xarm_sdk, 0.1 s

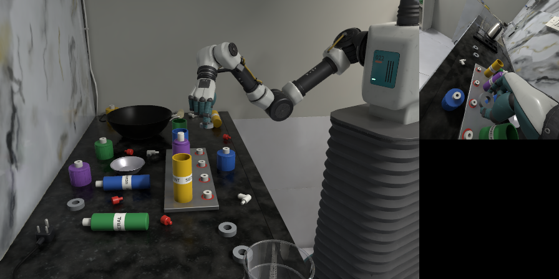R 592 -226 146, 9 9 -99, 62 77 13, 21, tips 15 22 124, 15 71 125, 6 45 63, -10 43 55, -22 42 50. Base. Camera 1090 671 503, -46 -81 -37, -87 49 0
arm.set_servo_cartesian([592.4, -226.2, 145.5, 172.5, 0.7, 140.9])
arm.set_gripper_position(185)
arm.move_thumb(14.7, 22.0, 124.4)
arm.move_index(14.6, 70.6, 125.4)
arm.move_middle(6.5, 45.2, 62.6)
arm.move_ring(-10.3, 43.4, 55.4)
arm.move_little(-22.0, 42.1, 50.5)
base.move(0.0, 0.0, 0.0)

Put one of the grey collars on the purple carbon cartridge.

arm.set_servo_cartesian([640.3, -195.6, 173.8, 169.9, 0.7, 135.3])
arm.set_gripper_position(52)
arm.move_thumb(15.8, 36.4, 121.4)
arm.move_index(16.6, 55.9, 122.2)
arm.move_middle(6.5, 44.8, 63.0)
arm.move_ring(-10.6, 43.7, 55.3)
arm.move_little(-21.6, 42.1, 50.4)
base.move(0.1, 0.1, 0.0)
